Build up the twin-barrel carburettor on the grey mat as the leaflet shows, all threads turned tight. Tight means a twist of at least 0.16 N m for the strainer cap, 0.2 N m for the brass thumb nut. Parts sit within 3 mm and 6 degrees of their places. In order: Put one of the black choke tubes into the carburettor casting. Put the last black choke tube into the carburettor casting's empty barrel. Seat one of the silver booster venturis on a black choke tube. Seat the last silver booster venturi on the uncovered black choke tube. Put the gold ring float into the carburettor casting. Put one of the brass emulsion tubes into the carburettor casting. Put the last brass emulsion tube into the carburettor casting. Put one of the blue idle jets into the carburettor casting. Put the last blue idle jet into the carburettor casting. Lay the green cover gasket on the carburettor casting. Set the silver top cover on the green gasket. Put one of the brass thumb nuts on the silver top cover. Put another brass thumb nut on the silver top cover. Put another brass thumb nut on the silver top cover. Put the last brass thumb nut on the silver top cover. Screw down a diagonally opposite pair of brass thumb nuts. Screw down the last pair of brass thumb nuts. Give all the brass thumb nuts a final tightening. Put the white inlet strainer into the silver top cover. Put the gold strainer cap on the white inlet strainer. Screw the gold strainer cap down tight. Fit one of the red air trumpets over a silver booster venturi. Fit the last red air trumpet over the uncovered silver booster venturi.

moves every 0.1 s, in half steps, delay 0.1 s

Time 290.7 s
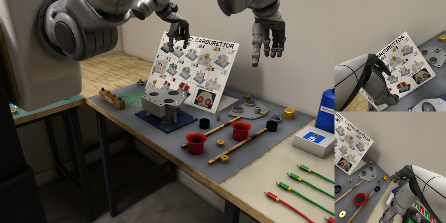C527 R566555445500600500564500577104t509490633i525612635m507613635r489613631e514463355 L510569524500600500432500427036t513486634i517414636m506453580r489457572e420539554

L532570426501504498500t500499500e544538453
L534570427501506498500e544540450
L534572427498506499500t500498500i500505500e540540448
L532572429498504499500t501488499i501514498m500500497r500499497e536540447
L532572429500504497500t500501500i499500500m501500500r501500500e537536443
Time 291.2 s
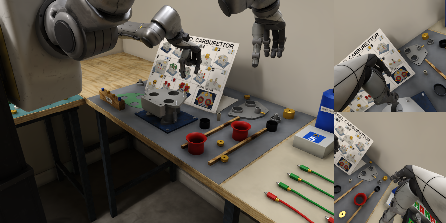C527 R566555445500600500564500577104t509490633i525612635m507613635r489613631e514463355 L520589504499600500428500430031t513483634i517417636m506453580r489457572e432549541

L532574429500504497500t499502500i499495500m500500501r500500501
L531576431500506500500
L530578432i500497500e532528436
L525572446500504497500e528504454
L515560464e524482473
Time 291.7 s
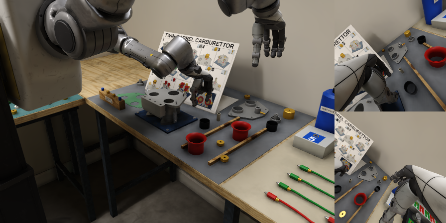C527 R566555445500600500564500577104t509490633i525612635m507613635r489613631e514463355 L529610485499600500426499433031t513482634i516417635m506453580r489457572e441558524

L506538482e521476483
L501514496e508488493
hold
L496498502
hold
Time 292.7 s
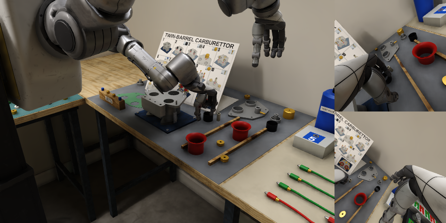C527 R566555445500600500564500577104t509490633i525612635m507613635r489613631e515463355 L532619480500600500425500434031t513482634i516417635m506453580r489457572e445554521

L517488559500470500500e516456495
L519502558500472500500e511482489
L512516540500478500500e508504483
L504518521500486500500e504514485
hold
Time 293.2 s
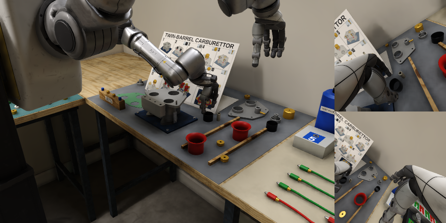C527 R566555445500600500564500577104t509490633i525612635m507613635r489613631e514463355 L537618492500600500442500419031t513482634i516417635m506453580r489457572e448546520

hold
hold
hold
hold
L496496499
hold
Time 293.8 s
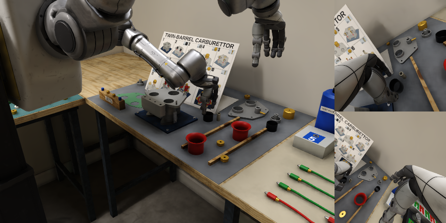C527 R566555445500600500564500577104t509490633i525612635m507613635r489613631e514463355 L537619493500600500444500417031t513482634i516417635m506453580r489457572e448547519

hold
L496500499
L497510500
L499520502
L499522502
L497516500
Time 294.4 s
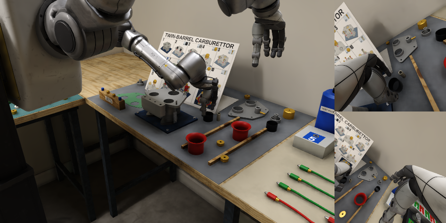C527 R566555445500600500564500577104t509490633i525612635m507613635r489613631e514463355 L537622493500600500444500417031t513482634i516417635m506453580r489457572e448549519

L497508500
hold
hold
L496498499
Lt500498500i500502500
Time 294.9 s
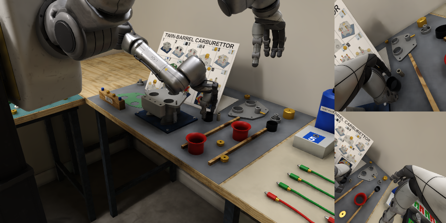C527 R566555445500600500564500577104t509490633i525612635m507613635r489613631e514463355 L537624494500600500444500417031t513482634i516417635m506453580r489457572e448550518

Lt501495500i500505500
hold
Lt501496500i500505500
Lt501497500i500505500
Lt501497500i500505500
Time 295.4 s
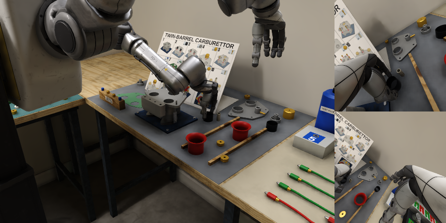C527 R566555445500600500564500577104t509490633i525612635m507613635r489613631e514463355 L537624494500600500444500417023t514477634i516422635m506453580r489457572e448550518

Lt501497500i500502500
Li500503499r500500499
Lt501492498i501509498m500500497r500500497
Lt501487497i502514497
L497494500t501487497m500500496r500500497
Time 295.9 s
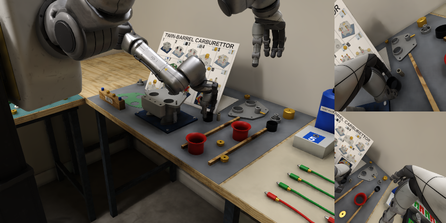C527 R566555445500600500564500577104t509490633i525612635m507613635r489613631e514463355 L537624494500600500444500417020t514475634i517424635m506453579r489457570e448550518

L496468499500502500500t501486497i501514497m500500497r500500497
L491440498500506500500t501486497m500500497r500500497e500466520
L477416497500510500500t501486497m500500497r500500497e493448538
L461402495500512500500t501486497m500500497r500499497e484442551
L441406492500514500500t501486497m500500497r500499497e477446556
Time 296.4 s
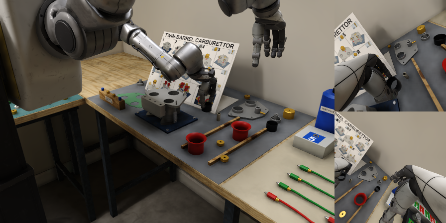C527 R566555445500600500564500577104t509490633i525612635m507613635r489613631e514463355 L535613493500600500440500420019t514475634i517425635m507453574r489457566e447544524

L422420490500516500500t501486497m500500497r500499497e470454558
L409436487499516502500t501486497m500500497r500499497
L399452487500514503500t501486497m500499497r500499498
L395476485500514503500t501486497r500498499
L400498486499514502500t501486497m500499499e463498537
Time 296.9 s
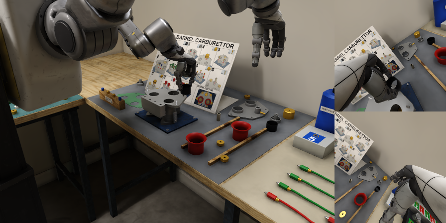C527 R566555445500600500564500577104t509490633i525612635m507613635r489613631e514463355 L511593490501600500429501430020t514475634i516425635m507453569r489455561e437533540

L427520489499510502500t501486497m500499499e474508523
L459532494500506503500t501486497e484522511
L481528495t501486497e493520502
L491516498t501486497
L496506499499500502500t501486497
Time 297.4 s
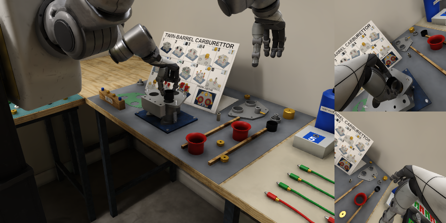C527 R566555445500600500564500577104t509490633i525612635m507613635r489613631e515463355 L498598488500600500424501434020t514475634i516425635m507451567r489453561e431535546

Lt501486497
L497498500t501486497
Lt501486497
Lt501486497
Lt501486497
L496500499t500486497
L496506499t500486497
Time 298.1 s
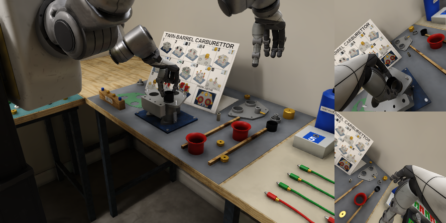C527 R566555445500600500564500577104t509490633i525612635m507613635r489613631e515463355 L498599488500600500424500434020t514475634i516425635m507451567r489453561e430536546

L497512500t500486497
L497514500t500486497
L497514500t500486497
L497514500t500486497
L496514499t500486497
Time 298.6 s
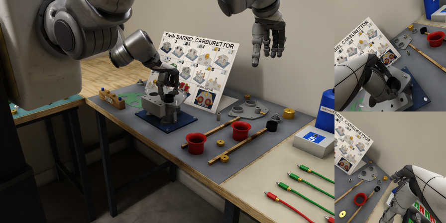C527 R566555445500600500564500577104t509490633i525612635m507613635r489613631e515463355 L498603488500600500424500434020t514475634i516425635m507451567r489453561e430538546

L496506499501500498500t500486497
L498500499t500486497
Lt500486497
L497498500t500486497
Lt500486497
Lt500486497
Rm500499500 Lt500486497
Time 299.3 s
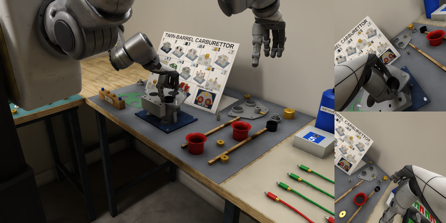C527 R566555445500600500564500577104t509490633i525612635m507613635r489613631e515463355 L498604488500600500424500434020t514475634i516425635m507451567r489453561e430540545

Ri497500500m499484499r500491501 Lt500486497
Ri494500500m498457486r499460495 Lt500486497
Ri493500499m500442461r500434467 Lt500486497
Ri495500499m501456450r500446446 Lt500486497
Rm502480463r502475453 Lt500486497
Rr501497474 Lt500486497
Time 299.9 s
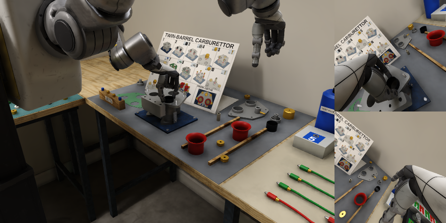C527 R566555445500600500564500577078t509490633i518612634m505557608r488554611e515463355 L498604488500600500424500434020t514475634i516425635m507451567r489453561e430540545

Rm500499495r501500491 Lt500486497
Rm500500498r500500495 Lt500486497
Lt500486497
Lt500486497
Lt500486497
Lt499486497
Lt499486497
Lt499486497
Lt499486497
Lt499486497
Lt499486497
Lt499486497
Lt499486497
Lt499486497
Lt499486497
Lt499486497
Lt499486497
Lt499486497
Lt499486497
Lt499486497
Lt499486497
Lt499486497
Lt499486497
Lt499486497
Lt499486497
Lt499486497
Lt499486497
Lt499486497
Lt499486497
Lt499486497
Lt499486497
Lt499486497
Lt498486497
Lt498486497
Lt498486497
Lt498486497
Lt498486497
Lt498486497
Lt498486497
Lt498486497
Lt498486497
Lt498486497
Re509516492 Lt498486497
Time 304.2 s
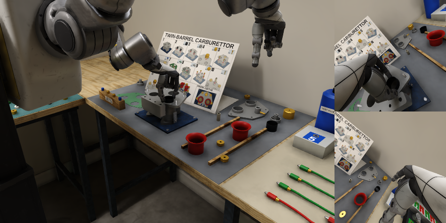C527 R566555445500600500564500577073t509490633i517612634m506547580r489543571e515463355 L498604488500600500424500434020t514475634i516425635m507451567r489453561e430540545

Re517534478 Lt498486497
R497498498e522546469 Lt498486497
Re523550470 Lt498486497
Rt500503500i499497501e524550473 Lt498487497i502512497
R501506506500502500500t501506501i499490502 Lt499494499i501505499
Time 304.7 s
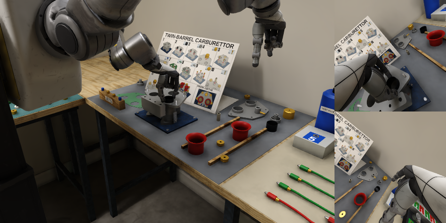C527 R566555445500600500564500577073t509490633i517612634m506547580r489543571e518471349 L498604488500600500424500434020t514475634i516425635m507451567r489453561e430540545

R507518513500506500500t502508500i500487501 L497498500500502500500t500501500i499500500
R517540523498510499500t501509500i500487500 Li499500500
R528562529498512499500t502510500i500490500e586694491 Lt500501500i500499500
R535578533501516498500t502510500i500490500 L498500499
R535584537501516498500t502511500i500490500 Lt500502500i501498500
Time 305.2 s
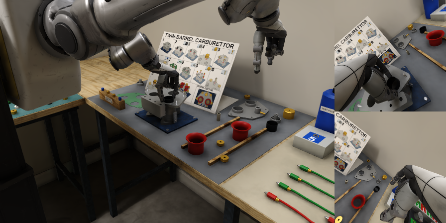C527 R569562449500600499568501574055t510501634i516596635m506547580r489543571e531498345 L498604489500600500424500435023t514477634i516424635m507451567r489453561e430540546

R529584540501516498500t502511500i500495500 Lt499505500i500494500m500501502r500501502
R528582542500516497500t501505500i500495500 Li500494500m500501506r500502505
R531582542500516497500t501504500i500497500 L495484504m500501506r500503507
R532584540500516497500 L494464508500498500500i500498500m500500507r500502507e501472506
R533586539501518498500 L487456530m500500506r500501505
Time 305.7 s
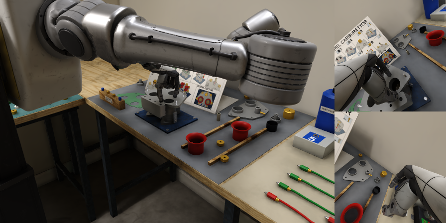C527 R579585459499600500578501563035t513515634i516585635m506547580r489543571e542537356 L498604488500600500424500435030t513481634i516418635m507453571r489455564e430539546

R533586539501518498500t500502500 L475462562m500500505
R532582540500516497500t500503500i501494499m500500499 L465470587m500500503r500500502
R531582539500516497500t501515498i502482497m500500497r500501497 L461476599m500500502e419468559
R525572532500514497500t500500501i500501500m501500500r500501500 L460482601
R520558520500510497500t499497501m500500501r500500501 L461486599
